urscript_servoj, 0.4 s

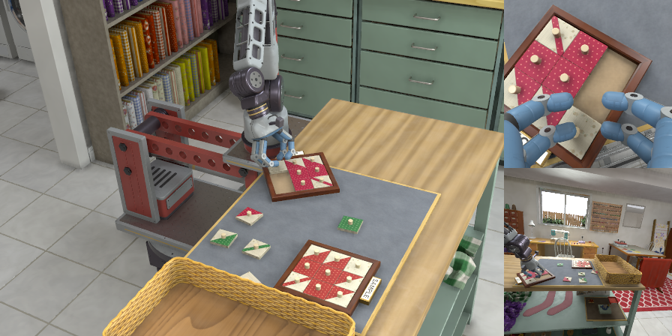R joints 68 -5 137 38 36 10, 545 -321 56, 44 -13 -89, -29 -96 -1, 28, tips 18 -22 131, 18 22 131, -18 21 131, -18 -21 130. Torso joints 217. Base. Camera 1344 -1746 1154, -44 70 -56, 87 50 -6
servoj([1.1941, -0.0802, 2.3937, 0.6662, 0.6284, 0.1689])
rq_move(197)
set_thumb([0.018, -0.022, 0.131])
set_index([0.018, 0.022, 0.131])
set_middle([-0.018, 0.021, 0.131])
set_ring([-0.018, -0.021, 0.130])
set_torso([0.217])
set_base([0.000, 0.000, 0.0000])

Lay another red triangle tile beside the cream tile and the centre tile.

servoj([1.2110, 0.0900, 2.1868, 0.5960, 0.5787, 0.4107])
rq_move(201)
set_index([0.018, 0.021, 0.131])
set_middle([-0.018, 0.022, 0.131])
set_base([0.000, 0.000, -0.0001])
